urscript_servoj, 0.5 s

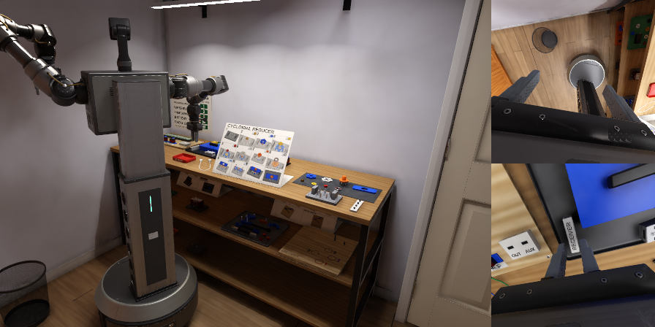R joints 91 70 -116 100 -65 -4 14, 418 -521 75, 0 0 -100, -96 -26 0, 24. L joints 151 39 -122 125 -73 42 169, 396 285 437, 0 0 -100, 0 -100 0, 110. Torso joints 785. Base. Camera -1528 411 639, 77 -54 -32, -57 -82 2
servoj([1.5947, 1.2257, -2.0316, 1.7521, -1.1373, -0.0690, 0.2426]) # right
rq_move(199) # right
servoj([2.6384, 0.6859, -2.1380, 2.1859, -1.2673, 0.7401, 2.9500]) # left
rq_move(0) # left
set_torso([0.785])
set_base([0.000, 0.000, 0.0000])

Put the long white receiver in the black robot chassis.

servoj([1.4976, 1.1901, -2.0413, 1.6809, -1.0370, -0.0839, 0.2166]) # right
servoj([2.6393, 0.6866, -2.1376, 2.1873, -1.2674, 0.7403, 2.9509]) # left
set_base([0.000, 0.000, -0.0001])
